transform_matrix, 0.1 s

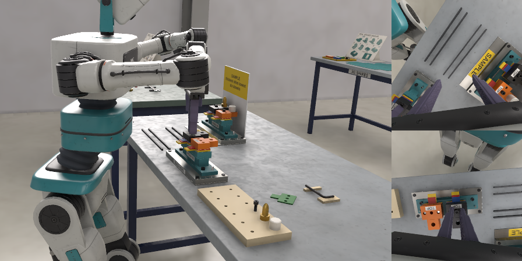R 345 48 125, 0 0 -100, -24 97 0, 17. L 330 280 152, 0 0 -100, 30 95 0, 87. Base. Camera 455 -1417 546, -6 96 -28, 100 8 5
right matrix: -0.971 -0.239 0.004 0.345 -0.239 0.971 0.001 0.048 -0.004 0.000 -1.000 0.125; gripper: 0.017
left matrix: -0.954 0.301 0.004 0.330 0.301 0.954 0.000 0.280 -0.004 0.001 -1.000 0.152; gripper: 0.087
base: 0.000 0.000 0.000

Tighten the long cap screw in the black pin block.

right matrix: -0.968 -0.252 0.004 0.345 -0.252 0.968 0.001 0.048 -0.004 0.000 -1.000 0.124; gripper: 0.000
